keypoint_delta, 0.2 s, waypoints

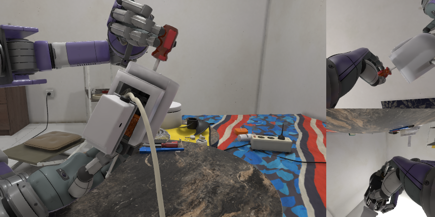R -60 136 342, 72 -69 3, 22 26 94, 76, tips 22 4 124, 21 95 125, 4 95 125, -12 94 122. L -4 -21 370, 73 28 -62, 57 26 78, 19, tips 13 -29 124, 23 -63 125, 6 -64 125, -10 -43 55. Camera 375, 0 23 97, 100 -2 0

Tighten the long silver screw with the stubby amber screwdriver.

R501497501502503512496494484t496559481i499461497m500480498r501490500 L506503508482492473496499499t505485495i499508497m500506498r500500500
